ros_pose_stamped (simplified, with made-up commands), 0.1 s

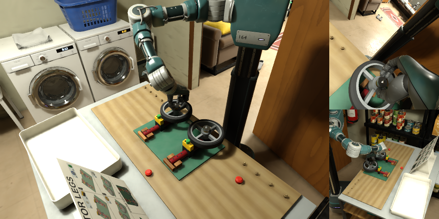R 384 -215 108, 0 -1 -100, -97 23 0, 32, tips 15 23 124, 23 70 125, 6 70 125, -10 40 66, -21 40 59. Base. Camera 1060 118 703, -67 -39 -64, -47 88 -5
pose: {position: {x: 0.3838, y: -0.2148, z: 0.1078}, orientation: {x: 0.620, y: -0.785, z: 0.001, w: 0.004}}
gripper: {position: 0.0319}
thumb: {thumb_x: 0.0145, thumb_y: 0.0234, thumb_z: 0.1242}
index: {index_x: 0.0235, index_y: 0.0701, index_z: 0.1251}
middle: {middle_x: 0.0059, middle_y: 0.0704, middle_z: 0.1246}
ring: {ring_x: -0.0097, ring_y: 0.0400, ring_z: 0.0658}
little: {little_x: -0.0211, little_y: 0.0396, little_z: 0.0591}
base: {forward: 0.0000, left: 0.0000, turn_left: 0.000}

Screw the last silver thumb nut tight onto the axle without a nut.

pose: {position: {x: 0.3842, y: -0.2148, z: 0.1076}, orientation: {x: 0.620, y: -0.785, z: 0.002, w: 0.002}}
gripper: {position: 0.0285}
thumb: {thumb_x: 0.0145, thumb_y: 0.0269, thumb_z: 0.1242}
index: {index_x: 0.0235, index_y: 0.0676, index_z: 0.1251}
middle: {middle_x: 0.0059, middle_y: 0.0679, middle_z: 0.1246}
ring: {ring_x: -0.0096, ring_y: 0.0397, ring_z: 0.0652}
little: {little_x: -0.0217, little_y: 0.0396, little_z: 0.0586}
